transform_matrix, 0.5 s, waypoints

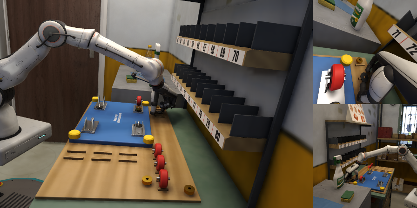R 680 391 9, 1 3 -100, 34 94 4, 27, tips 23 33 154, 23 101 157, 9 62 105, -14 57 94, -31 55 84. Base. Camera 888 -692 423, -20 93 -31, 96 24 12
matrix: -0.939 0.345 0.014 0.680 0.345 0.938 0.032 0.391 -0.002 0.035 -0.999 0.009; gripper: 0.027; thumb: 0.023 0.033 0.154; index: 0.023 0.101 0.157; middle: 0.009 0.062 0.105; ring: -0.014 0.057 0.094; little: -0.031 0.055 0.084
base: 0.000 0.000 0.000

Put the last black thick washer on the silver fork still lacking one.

matrix: -0.939 0.344 0.015 0.680 0.345 0.938 0.033 0.391 -0.003 0.036 -0.999 0.009; gripper: 0.015; thumb: 0.024 0.040 0.154; index: 0.024 0.091 0.157; middle: 0.009 0.062 0.106; little: -0.030 0.055 0.084
